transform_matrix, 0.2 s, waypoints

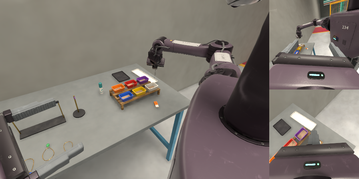R 443 -712 243, 20 -71 -67, -97 -25 -1, 0. L 350 102 502, -33 -94 -7, -90 33 -28, 110. Base. Camera 132 212 730, 37 -72 -58, -89 -46 0
right matrix: 0.161 -0.968 0.195 0.443 -0.654 -0.252 -0.713 -0.712 0.739 -0.013 -0.673 0.243; gripper: 0.000
left matrix: -0.285 -0.901 -0.328 0.350 0.029 0.334 -0.942 0.102 0.958 -0.278 -0.069 0.502; gripper: 0.110
base: 0.000 0.000 0.000

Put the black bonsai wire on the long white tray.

right matrix: 0.160 -0.968 0.196 0.443 -0.652 -0.252 -0.715 -0.713 0.741 -0.013 -0.672 0.242
left matrix: -0.285 -0.901 -0.328 0.350 0.030 0.334 -0.942 0.102 0.958 -0.278 -0.068 0.502
base: 0.010 -0.048 0.000
